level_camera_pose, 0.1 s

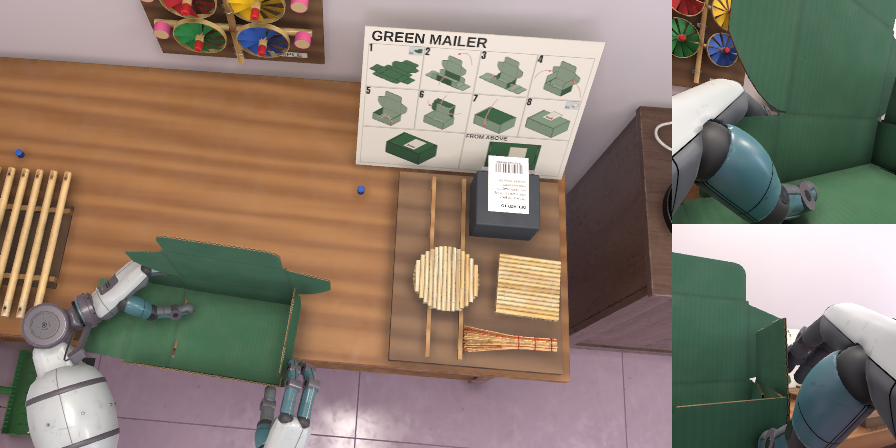R -98 1199 120, -6 47 88, 55 -72 42, 67, tips 21 15 153, 30 103 155, 6 102 154. L -289 1260 296, 84 54 -2, -33 49 -81, 40, tips 38 -32 151, 30 -92 154, 6 -93 154. Base. Camera 2100, 0 95 32, 100 0 0
R475800280494547588555428542067t500500500i500500500m500500500 L428815324584554498467549419040t500500500i500500500m500500500 B500500500

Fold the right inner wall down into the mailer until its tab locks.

R475800281495548588553427543065t500501500i500498500m500499500 L429819324585553498467550420053t483513502i500501501m500501500
